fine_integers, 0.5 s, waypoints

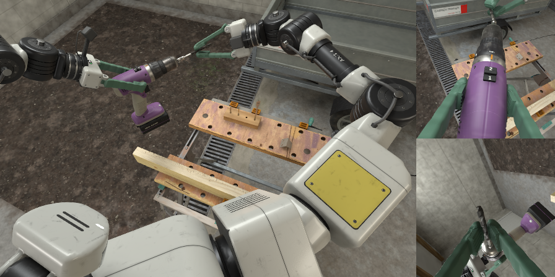R 704 -374 447, 45 83 -33, -46 -11 -88, 6. L 655 -153 443, 14 -75 -65, -98 -19 1, 55. Camera 52 -193 948, 53 -15 -83, -35 -94 -6
70429,-37384,44664,-17392,7944,-873,639,65510,-15255,44297,18900,-15549,8603,5467

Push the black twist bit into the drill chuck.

69235,-37156,45264,-17550,9181,-2324,0,65350,-15168,44657,18942,-15457,8624,4488
